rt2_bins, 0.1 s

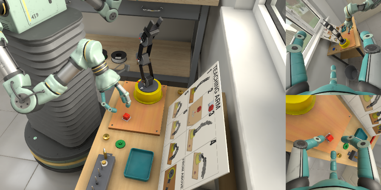R 556 -107 82, 54 -5 -84, 34 -90 27, 52, tips 0 -35 147, 28 16 146, -30 17 147. L 307 332 356, 63 -75 -18, -77 -60 -20, 142, tips 0 82 147, 71 -41 147, -71 -41 147. Base. Camera 941 -608 731, -36 63 -69, 87 50 0

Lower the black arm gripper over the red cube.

0 128 128 128 128 128 128 151 128 128 128 128 128 128 128 128 128 128 128 128 128 128 128 0 128 128 128 128 128 128 128 128 128 128 128 128
